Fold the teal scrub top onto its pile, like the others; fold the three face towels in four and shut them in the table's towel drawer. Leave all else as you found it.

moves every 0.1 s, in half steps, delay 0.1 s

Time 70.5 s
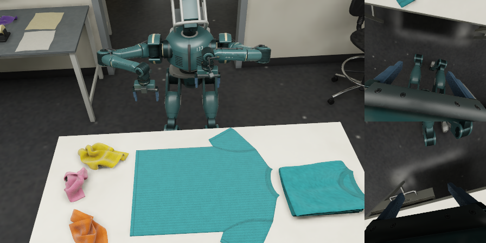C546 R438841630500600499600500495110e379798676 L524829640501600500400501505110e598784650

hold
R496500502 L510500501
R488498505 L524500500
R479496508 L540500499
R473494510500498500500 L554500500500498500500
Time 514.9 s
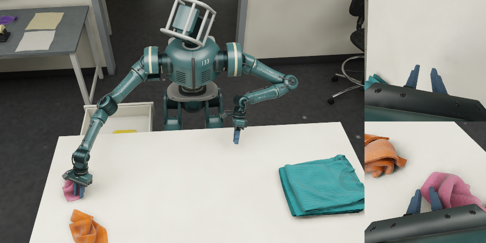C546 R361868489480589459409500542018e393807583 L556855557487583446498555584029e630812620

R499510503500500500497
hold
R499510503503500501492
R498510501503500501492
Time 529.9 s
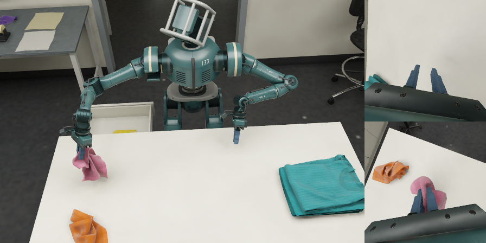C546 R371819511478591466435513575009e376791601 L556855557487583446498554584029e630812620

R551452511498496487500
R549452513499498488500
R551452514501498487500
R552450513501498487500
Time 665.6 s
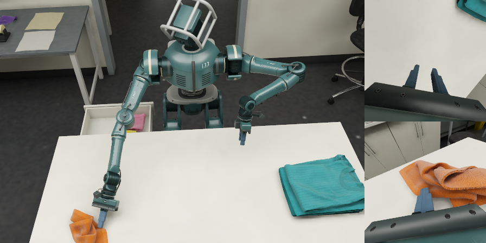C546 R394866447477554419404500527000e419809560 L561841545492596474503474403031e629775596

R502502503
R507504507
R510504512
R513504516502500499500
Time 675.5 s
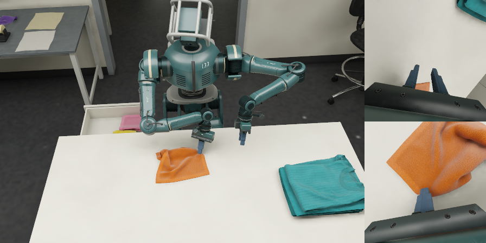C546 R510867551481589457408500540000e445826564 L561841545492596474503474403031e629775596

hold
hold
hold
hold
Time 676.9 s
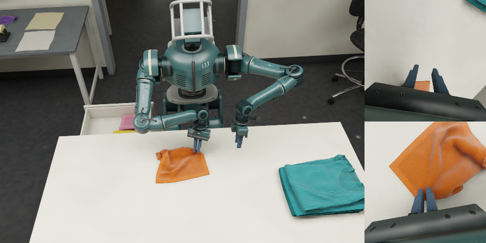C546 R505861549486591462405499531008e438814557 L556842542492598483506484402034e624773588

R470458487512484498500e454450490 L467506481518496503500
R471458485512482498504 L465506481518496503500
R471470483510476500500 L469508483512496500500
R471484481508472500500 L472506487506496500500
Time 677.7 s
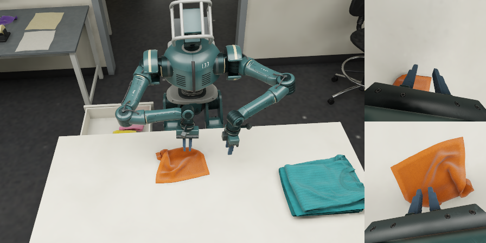C546 R493851542497596472400496497016e419800557 L544845535491600498511499401038e611774574

R475504479504468504500 L480508493500498500500
R475504479504466504504 L480508493
R475504479504466502500 L480508493
R475502479504468502500 L480508493
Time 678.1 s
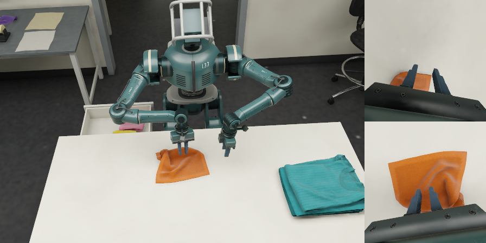C546 R488851538501597474404494473020e412798560 L540846534492600498512499401038e608775571

R475502479504468502500 L480508491
R475504479504468502503 L480508491500498500500
R475504479504468502500 L480508493
R475504479504466502500 L480508493
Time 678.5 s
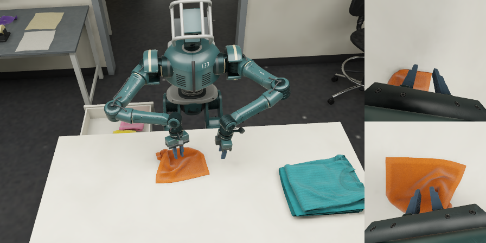C546 R482852533505597478413493451023e406796563 L536848532492600498513499401038e604776568

R475502479504466502500 L480508493
R475502479504468502504 L480508493
R475502479504468502500 L480508493500498500500
R475504479504466502500 L480508493e482500489
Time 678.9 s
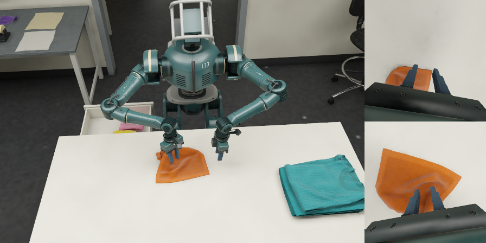C546 R477852529508598482428494431027e402795565 L532850531492600498513499401038e600777565

R475504479504466502500 L480508491e480498489
R475504479504468504504 L480508491
R473504479504468504500 L480508493
R473502479504466502500 L480508493500498502500
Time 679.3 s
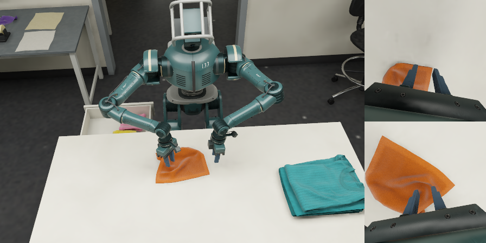C546 R472853524510599487446495416031e400794566 L527852529492600498514499401038e596777563

R473502481504466502500 L480508493
R475502481504468502503 L478508493
R477504481504470502500 L480508493
R477504481502472502500e502494498 L482508493
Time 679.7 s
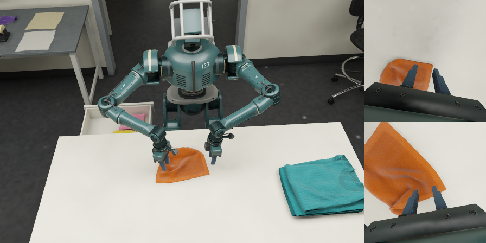C546 R466854520510599493468496405034e399793567 L523853528491600498515499401038e592778561

R479502483502472502500e500488498 L484506493500498500500
R481502485502474502500e502496498 L486506495
R483502485502478502500e502500498 L486506495
R482502487502480502503 L488504496
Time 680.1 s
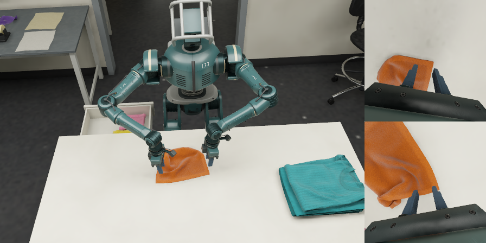C546 R462854516510599497488498401034e399792567 L520855526491600498516500401038e589780560

R484502489502482502500 L490504496
R488502492502484502500 L490502496
R490502492502488500500 L492502498
R490500494502490500500 L494502498
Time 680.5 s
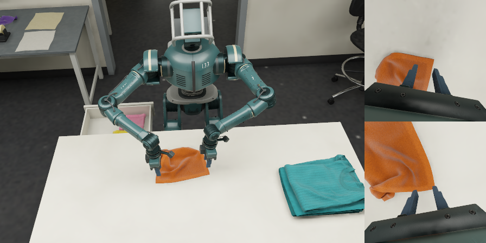C546 R459855514509600499501499400037e400792566 L517856525491600498516499401038e586780559

R494500496
L498502500
hold
hold
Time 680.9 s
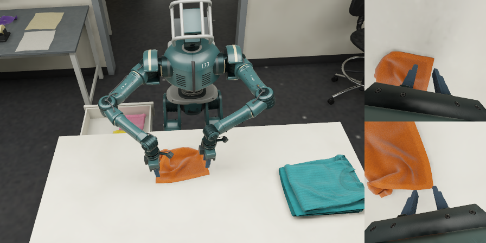C546 R457855513509600501506500400037e400792566 L516856525491600498516499401038e586781558

R500516500500504500500 L498514500502498500500
R502530500500506500500 L496530500
R502542502500508500500 L494542498500498498500
R504544502500510500500 L494544498500498498500
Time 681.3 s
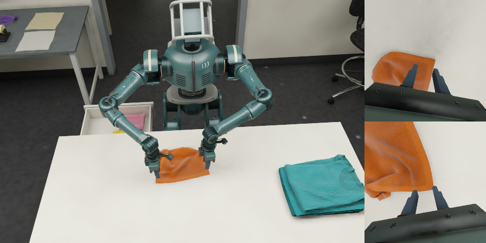C546 R458859513509600500503500400037e400794566 L516860525491600499517500401038e585782558

R504544502500510500500 L494544500500498500500
R504536500500508500500 L494538498500498500500
R502520500 L496522500500498500500
hold
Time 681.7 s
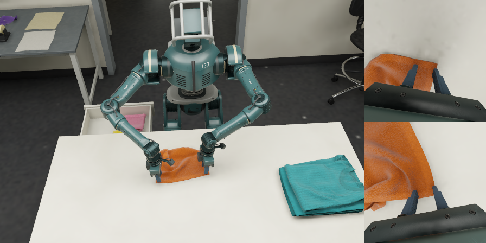C546 R459867513509600500496500400037e401797566 L515868525492600499518500402038e582787557

R498500500
hold
R500502500
R500504500 L500502498
R500506500 L500504500
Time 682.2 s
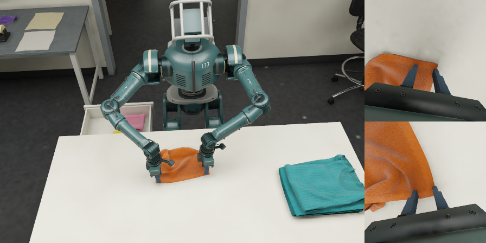C546 R458867513509600500496500400037e402798566 L515869525492600499518500402038e582788557

R500508500 L500506500
R500508500 L500506500
R500508500 L500508500
R500510500 L500508500
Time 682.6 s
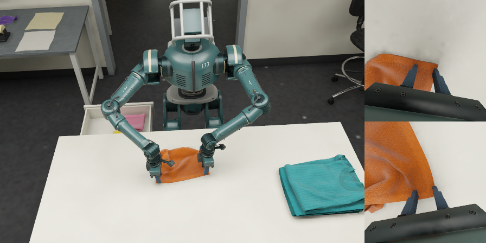C546 R458869513509600500496500400037e402798566 L515870525492600499518500402038e581788557

L500508500
hold
R500508500
R500508500500502500497 L500508500500500500495
R500508502 L500506502
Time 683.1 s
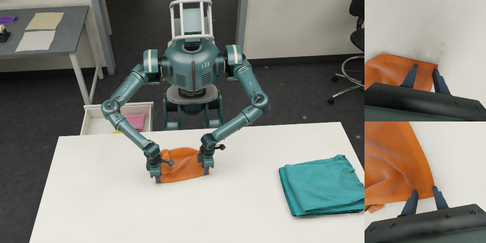C546 R458869513509600500496500400037e402798566 L514870525492600499518500402037e581789557

R500508504500500500495 L502506504500500500497
R500508506 L502508504
R500510506500500500497 L500508504502500500496
R500510506 L500508506
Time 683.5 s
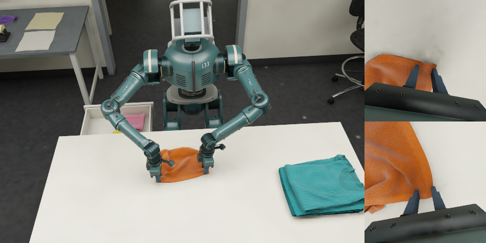C546 R458869514509600499496499400027e401798566 L514870525491600498518500402027e582789557

R500508506502500500496 L500508506500500498497
R500508508
R500510506502500500497 L500508506502500500496
R500510506 L500506506502500500500
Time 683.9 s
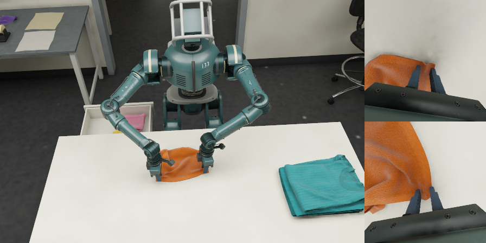C546 R458869514509600499495500400020e401798566 L514870526492600498518500402020e581788557

R500508506500500500496 L500508506500500500497
R500508508 L500508506
R500510508500500500492 L502508506502500500492
R500508510502500500492 L500508510502500500492
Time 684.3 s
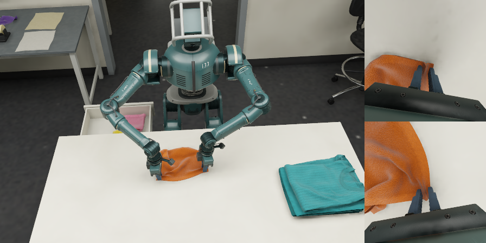C546 R459869515509600499495499400012e401798567 L514870527492600498519500402012e582788557

R500508510 L500508510
R500510508502500500495 L500508508502500500495
hold
R498508504
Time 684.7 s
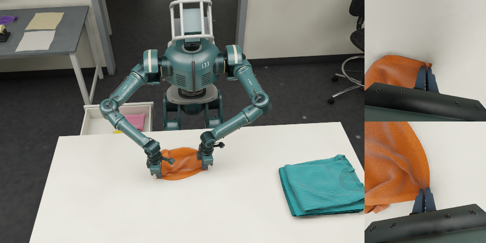C546 R459869517509600499495499400004e400798567 L514870528491600498519500402004e582788558

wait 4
R500502504 L502502504
R500496506502498500500 L504494504500502498500
R502488508 L506486504
R502478508500498500500 L506478504500502500500
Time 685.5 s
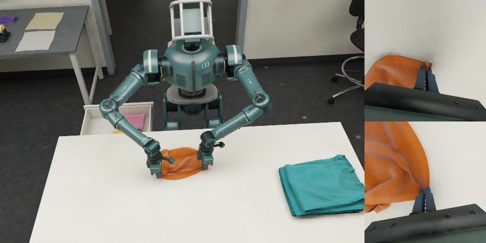C546 R459868517509600500496500400004e399798568 L514870529492600499518500402004e582788558

R504472508 L504472504
R504470508500498500500 L504468506500502500500
R504466510 L506466506500504500500
R502462512502496500500 L508462506
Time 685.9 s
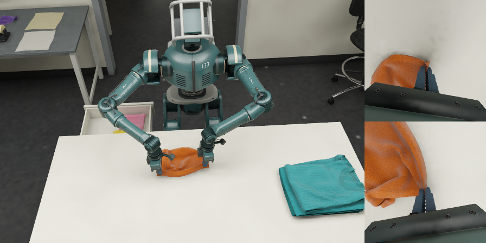C546 R459863519509600499497500400004e398796568 L515864530492600499517500401004e585785558

R503458514 L508458506500504500500
R503456514502496500500 L508456508500504500500
R505454514500496500500 L508454508500504500500
R503452514 L506452510502504500500
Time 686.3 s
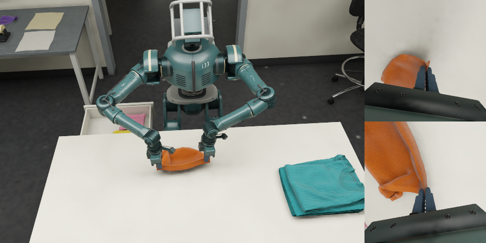C546 R460854522509600500499500400004e396793569 L517855531492600499514500401004e588780559

R503452514500498500500 L508452508500504500500
R503452516502496500500 L508452508500504500500
R505452516 L510454510500504498500
R507454518 L510454512500504500500
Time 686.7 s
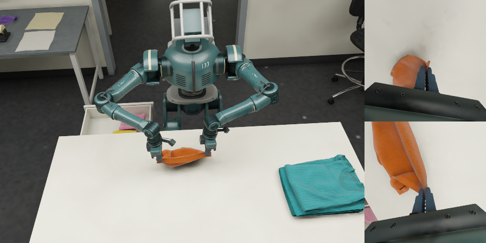C546 R460844525508600500501500400004e395789570 L518845533492600499512500401004e591775561

R507456522 L509454516500504500500
R507456524 L509456518500506500500e512470510
R507456522 L509456518
R509458522 L509456518502504500500
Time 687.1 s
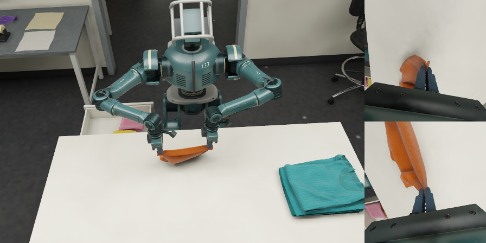C546 R462835530508600500502500400004e394785570 L520836536492600499509500400004e594770563

R509456522 L509456518502504500500
R509456524 L511458518500504500500
R507456524 L509456518500504500500
R507456524e500472502 L509456518500506500500
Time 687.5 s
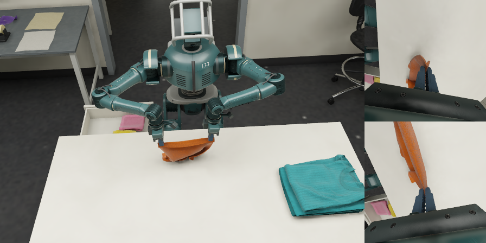C546 R464825534508600500502500400004e394781571 L522826540492600499507500400004e597765566

R507456522e500472502 L509456518
R509456524 L511456520500504500500
R509456524 L511456518500504500500
R509456524 L509458518502504498500
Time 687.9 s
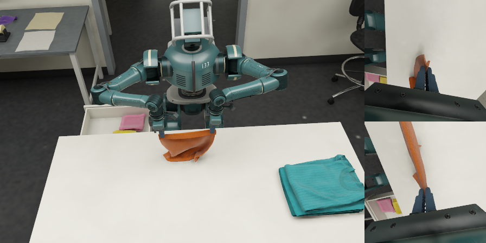C546 R465816540508600500502500400004e393776571 L524817544491600499504500400004e600761569

R507456522 L507458520
R507458522 L507458520500502500500
R507462522 L509460520
R507464522 L507464518
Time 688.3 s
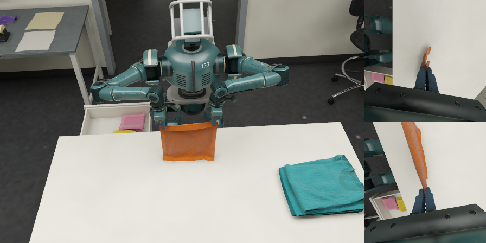C546 R467807545508600501502500400004e394772571 L526808548492600500502500400004e602757571

R505468518 L505468516
R503472516 L505472514
R503476514 L506476512e504484510
R503478514 L506478510e504484510
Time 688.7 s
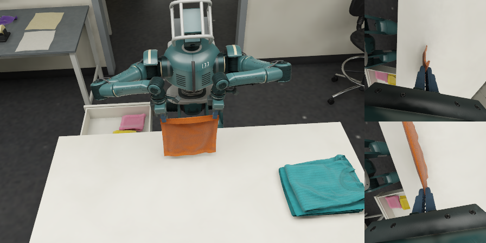C546 R468800549508600501502500400004e395769571 L527801552492600500502500400004e603754573

R504482510500498500500 L504482508
R504486508 L502486508
R502490504 L502492504
hold
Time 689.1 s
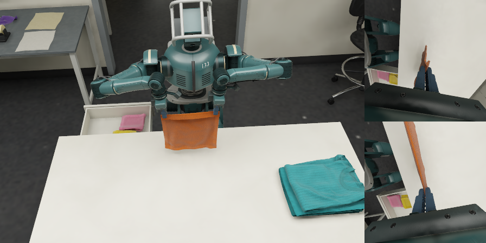C546 R469796551508600501503500400004e396767571 L528797554492600500502500400004e604752575

hold
hold
hold
hold
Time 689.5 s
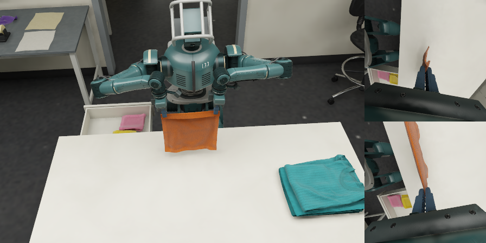C546 R469796551508600501503500400004e396767571 L528797554492600500502500400004e604752575

hold
hold
hold
hold
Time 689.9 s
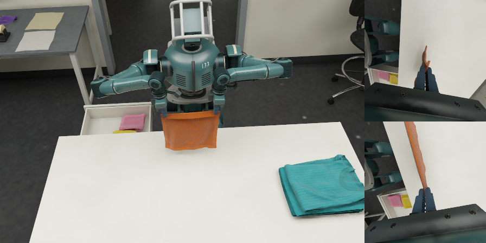C546 R469796551508600501503500400004e396767571 L528797554492600500502500400004e604752575

hold
hold
hold
hold
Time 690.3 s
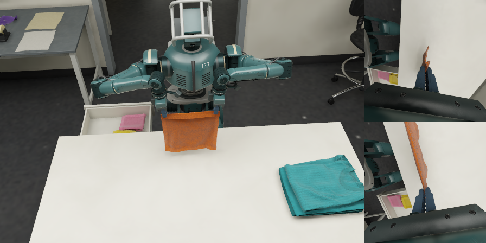C546 R469796551508600501503500400004e396767571 L528797554492600500502500400004e604752575

hold
hold
hold
hold
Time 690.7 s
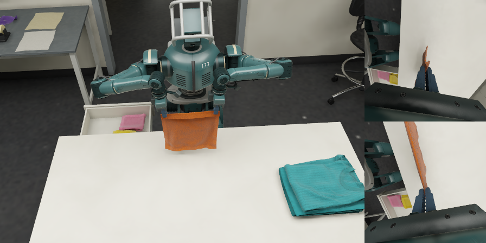C546 R469796551508600501503500400004e396767571 L528797554492600500502500400004e604752575

hold
hold
hold
hold
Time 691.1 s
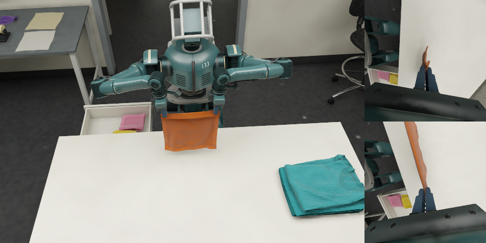C546 R469796551508600501503500400004e396767571 L528797554492600500502500400004e604752575

hold
hold
hold
hold
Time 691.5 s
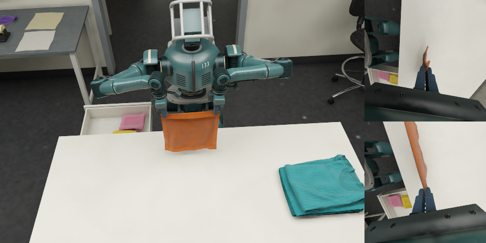C546 R469796551508600501503500400004e396767571 L528797554492600500502500400004e604752575

hold
hold
hold
hold
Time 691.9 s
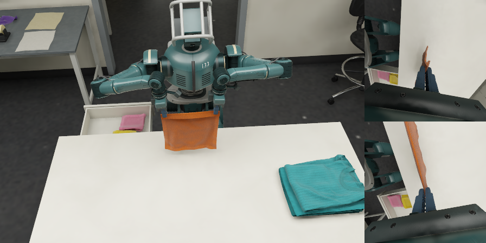C546 R469796551508600501503500400004e396767571 L528797554492600500502500400004e604752575

hold
hold
hold
hold
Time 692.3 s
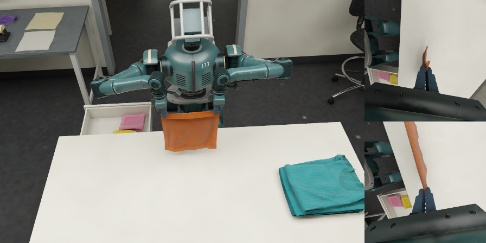C546 R469796551508600501503500400004e396767571 L528797554492600500502500400004e604752575

hold
hold
hold
hold
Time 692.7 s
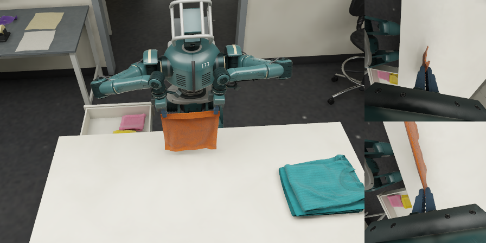C546 R469796551508600501503500400004e396767571 L528797554492600500502500400004e604752575

hold
hold
R500506498 L500506500
R500514498 L498514498
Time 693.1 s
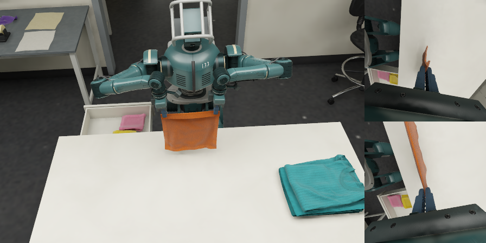C546 R469796551508600501503500400004e396767571 L528797554492600500502500400004e604752575

R500520496 L498520496
R500522494500500498500 L498524496
R500524490 L500524490
R499526484 L501524482
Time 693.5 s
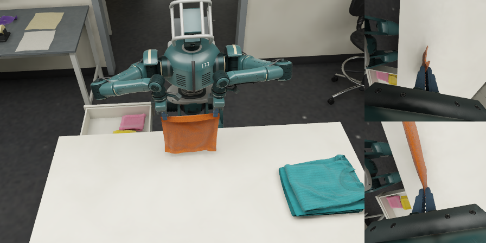C546 R469800550509600501502501400004e395769571 L528801553492600500502500400004e604753574

R501526474 L501526474
R501526468 L499526468
R499526464 L501528464
R499528464 L501528462
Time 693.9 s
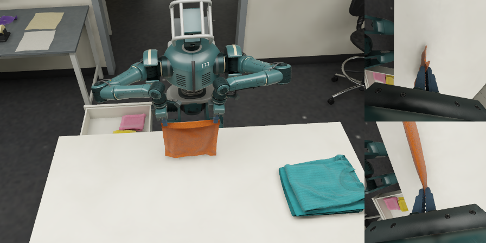C546 R469805545509600501502501400004e396772570 L528807547492600500502500400004e603757572

R501530464 L501528464
R501530462 L501528464
R499530462 L501530464
R499528464 L499530462
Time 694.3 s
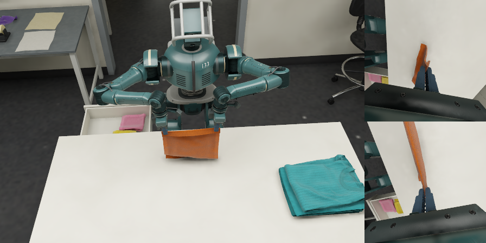C546 R469812537509600501502501400004e397775568 L528813539492600500502500400004e602760570

R499530464 L501530462
R501530464498500500500 L501530462
R501532464e510506492 L501532466498502500500e490510492
R501534466496500500500 L501532466496502500500
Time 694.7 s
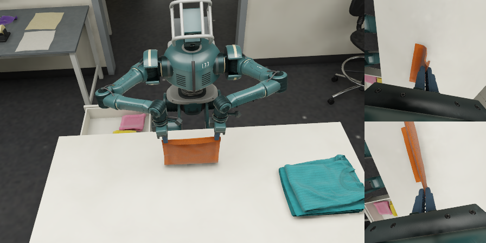C546 R469818529509600501502500400004e399778566 L528819532492600500502500400004e599764567

R499534468 L501532466496500500500
R499534468496500500500 L499534468496500500500
R499534466496500502500 L501536468496500500500
R501534466496498502500 L501534466496500500500
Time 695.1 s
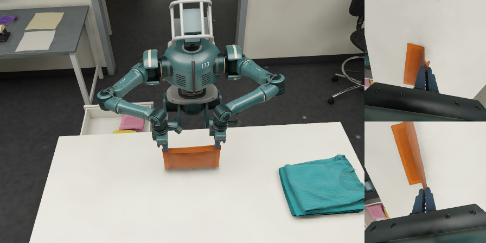C546 R469825522509600498502498400004e401780564 L529826525492600497502498400004e597767565

R501534468496500500500 L501534466496500500500
R499534468494500500500 L501534468496502500500
R499534468 L501532468496502500500
R501530468496500500500 L501530470496500500500
